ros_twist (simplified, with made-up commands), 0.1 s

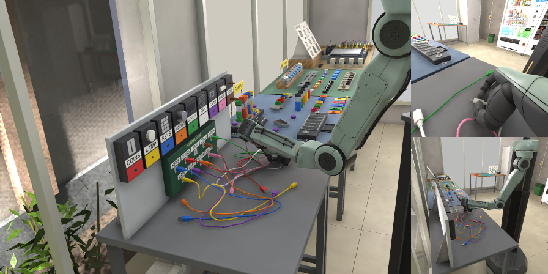R 140 -523 857, -20 -46 -87, -92 40 0, 1, tips 21 41 130, 25 67 133, 8 54 75, -14 52 66. Base. Camera 825 768 1550, -26 -89 -36, -95 31 -8

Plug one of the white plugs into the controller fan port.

twist: {linear: {x: 0.000, y: 0.000, z: 0.000}, angular: {x: 0.00, y: 0.00, z: 0.00}}
gripper: {position: 0.000}
thumb: {thumb_x: -0.010, thumb_y: -0.089, thumb_z: 0.050}
index: {index_x: -0.018, index_y: 0.090, index_z: 0.060}
middle: {middle_x: 0.000, middle_y: -0.010, middle_z: 0.044}
ring: {ring_x: 0.000, ring_y: -0.013, ring_z: 0.043}
cmd_vel: {linear: {x: 0.000, y: 0.000}, angular: {z: 0.00}}
